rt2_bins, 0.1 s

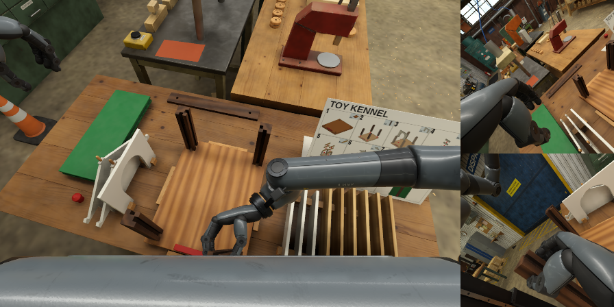R 159 24 233, -95 26 -18, 30 94 -18, 27, tips 16 24 123, 25 67 124, 6 68 124, -14 68 121. L 476 385 463, 0 0 -100, -91 42 0, 48, tips 17 -14 123, 26 -79 125, 6 -79 124, -15 -79 121. Base. Head 0 60. Camera 117 0 767, 50 0 -87, 0 -100 0

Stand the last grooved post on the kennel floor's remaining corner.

0 127 129 127 128 128 128 223 128 128 128 128 128 128 128 128 128 128 128 128 128 128 128 128 128 128 127 128 128 128 128 128 128 128 128 128 128 128 128 128 128 128 128 128
